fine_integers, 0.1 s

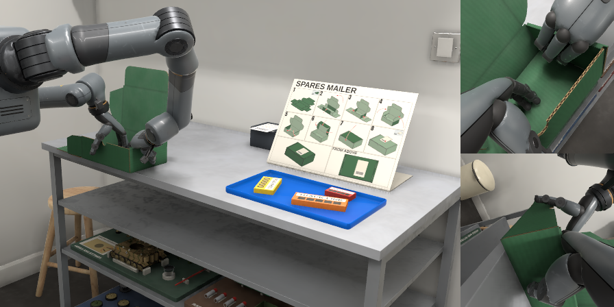R 508 -85 827, 58 25 -78, -11 97 23, 6, tips 15 33 124, 24 55 123, 6 56 123, -13 57 121. L 454 44 833, -29 8 -95, -92 26 30, 83, tips 17 4 124, 28 -95 125, 6 -96 124, -17 -91 121. Base. Camera -569 -1278 1307, 75 60 -28, 63 -78 2
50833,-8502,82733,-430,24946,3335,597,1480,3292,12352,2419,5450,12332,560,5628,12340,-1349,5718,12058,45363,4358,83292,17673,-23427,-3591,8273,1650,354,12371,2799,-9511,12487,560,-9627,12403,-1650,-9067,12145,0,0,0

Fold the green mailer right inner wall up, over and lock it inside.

51242,-8562,81657,-578,24559,3201,0,1874,5174,11777,2347,5124,12212,560,5523,12297,-1351,5639,12055,45454,4388,82792,17490,-23358,-3800,8166,1697,226,12398,2799,-9350,12496,560,-9571,12427,-1684,-9042,12146,0,0,-2
